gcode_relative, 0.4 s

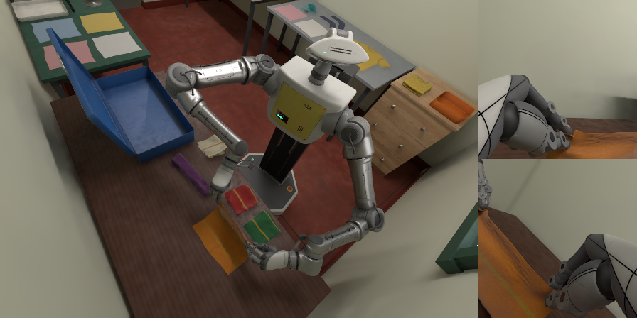R 592 -15 907, 40 11 -91, 88 23 42, 0, tips 17 44 135, 26 55 136, 7 52 135, -11 46 60. L 643 205 908, 9 -86 -50, -85 20 -49, 0, tips 17 -43 136, 27 -55 136, 7 -53 136, -11 -46 60. Base. Camera 868 184 1776, -48 -26 -84, -64 75 14

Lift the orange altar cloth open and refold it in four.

T1 G91 G1 X18.1 Y1.3 Z-11.5 A-2.7 B8.3 C-0.9 S0.0
T2 G91 G1 X14.5 Y1.1 Z-11.2 A3.5 B7.4 C1.9 S0.0
